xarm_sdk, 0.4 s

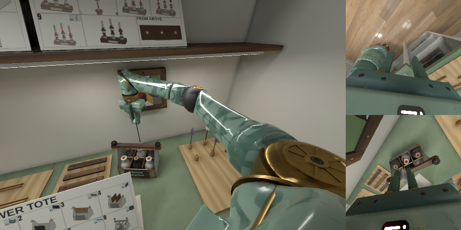R 588 -278 1093, -1 1 -100, -89 -46 0, 19. L 343 557 1014, 0 1 -100, 100 6 0, 48. Base. Head -45 34. Camera 107 -63 1464, 59 -59 -56, -71 -71 0
right.set_servo_cartesian([587.8, -278.2, 1093.4, 179.8, 0.6, -62.6])
right.set_gripper_position(145)
left.set_servo_cartesian([343.3, 557.4, 1014.1, 180.0, -0.5, 93.7])
left.set_gripper_position(370)
base.move(0.0, 0.0, 0.0)
head.move(-44.9, 34.0)

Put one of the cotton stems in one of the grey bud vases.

right.set_servo_cartesian([613.2, -224.3, 1101.4, 180.4, 0.2, -62.8])
right.set_gripper_position(129)
left.set_servo_cartesian([342.9, 557.5, 1014.1, 179.9, -0.4, 93.7])
base.move(0.0, -0.1, 0.0)
head.move(-44.8, 34.0)
